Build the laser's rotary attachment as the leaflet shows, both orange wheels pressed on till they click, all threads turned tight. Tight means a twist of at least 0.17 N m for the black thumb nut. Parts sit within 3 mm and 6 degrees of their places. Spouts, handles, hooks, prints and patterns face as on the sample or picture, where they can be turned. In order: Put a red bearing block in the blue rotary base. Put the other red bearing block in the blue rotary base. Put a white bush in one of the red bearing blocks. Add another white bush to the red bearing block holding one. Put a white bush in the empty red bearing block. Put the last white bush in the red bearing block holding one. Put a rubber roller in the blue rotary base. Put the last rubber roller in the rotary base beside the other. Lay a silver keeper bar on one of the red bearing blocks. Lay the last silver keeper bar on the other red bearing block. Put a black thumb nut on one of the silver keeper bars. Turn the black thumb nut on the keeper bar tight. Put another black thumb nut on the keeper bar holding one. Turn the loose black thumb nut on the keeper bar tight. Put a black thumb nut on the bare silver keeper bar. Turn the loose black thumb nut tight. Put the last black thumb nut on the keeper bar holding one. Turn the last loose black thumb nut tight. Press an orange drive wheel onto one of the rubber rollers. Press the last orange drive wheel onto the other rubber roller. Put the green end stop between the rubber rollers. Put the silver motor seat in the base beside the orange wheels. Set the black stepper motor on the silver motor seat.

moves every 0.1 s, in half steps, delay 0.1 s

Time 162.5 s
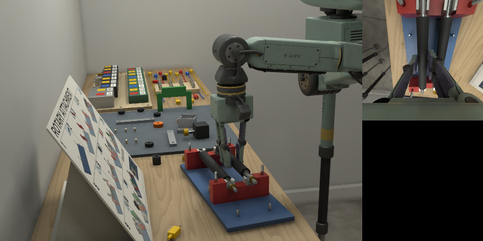C517 R528608516500600500403500474021e615560540

R502510501
R502510501
R500510500
hold
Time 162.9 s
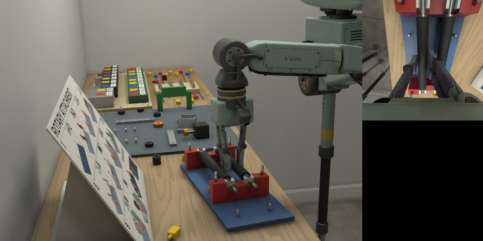C517 R529610516500600500403500474021e615561540

hold
hold
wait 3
R500500500500500500510
R500500500500500500509
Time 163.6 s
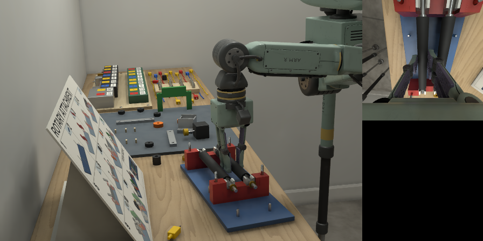C517 R529610516500600500403500474021e615561540

hold
hold
R500488500
R500466500
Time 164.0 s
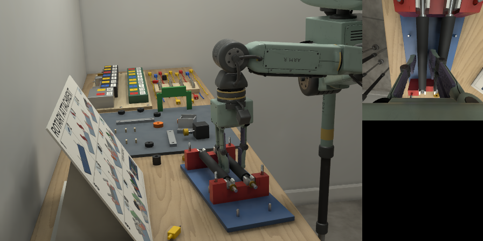C517 R529610516500600500403500474030e615561540

R493450517500502500500
R477450549500504500500
R462466577500506500506
R458484591
